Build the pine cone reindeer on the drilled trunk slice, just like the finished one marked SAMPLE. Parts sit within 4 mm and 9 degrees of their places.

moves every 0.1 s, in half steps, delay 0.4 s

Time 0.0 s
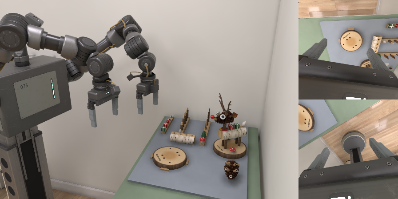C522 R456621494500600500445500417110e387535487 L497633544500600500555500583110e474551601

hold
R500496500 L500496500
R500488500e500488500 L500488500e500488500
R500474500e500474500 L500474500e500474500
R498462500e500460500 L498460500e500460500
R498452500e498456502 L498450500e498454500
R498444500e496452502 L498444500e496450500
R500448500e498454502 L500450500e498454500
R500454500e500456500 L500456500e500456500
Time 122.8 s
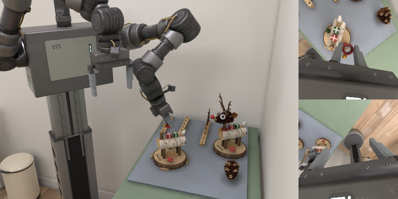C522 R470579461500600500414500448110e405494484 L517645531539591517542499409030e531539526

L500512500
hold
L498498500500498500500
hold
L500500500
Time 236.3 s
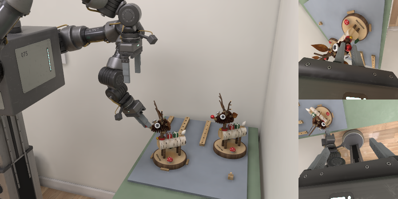C522 R484579496500600500474500403110e421494468 L496649533559581504443538573018e479545559

hold
hold
hold
L492490499
L482478498
L468460497
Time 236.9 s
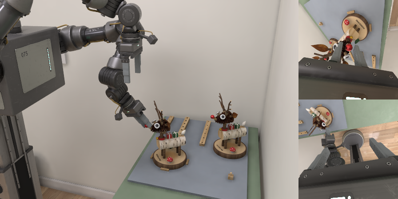C522 R484579496500600500474500403110e421494468 L496649533559581504444538574030e479545559

L458446498
L448430497e461426460
L444424497e446406451
L446430499e444412457
L456444500
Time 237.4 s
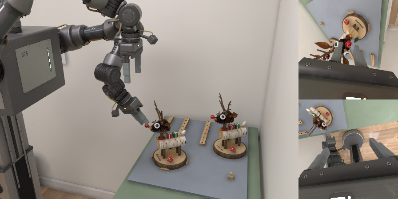C522 R484579496500600500474500403110e421494468 L491642532559581504444538574030e477539557

L470462501
L482474500
L492488501
hold
hold
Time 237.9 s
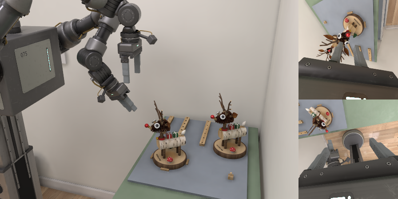C522 R484579495500600500474500403110e421494468 L479626532559580504444538574030e466521549

hold
hold
hold
hold
hold
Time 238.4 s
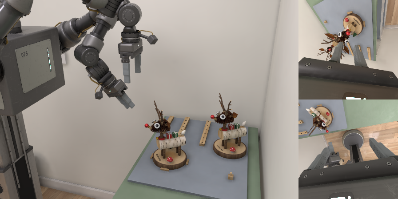C522 R484579496500600500474500403110e421494468 L478625532559581504444538574030e465519548

hold
hold
hold
hold
hold
hold
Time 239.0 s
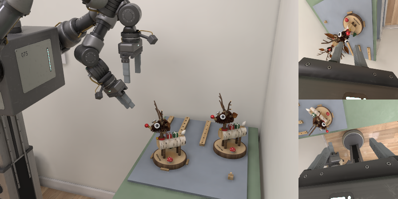C522 R484579496500600500474500403110e421494468 L478625532559581504444538574030e465519548

hold
hold
hold
hold
hold
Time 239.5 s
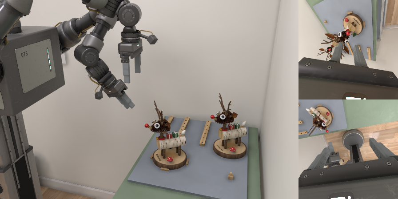C522 R484579496500600500474500403110e421494468 L478625532559581504444538574030e465519548

done
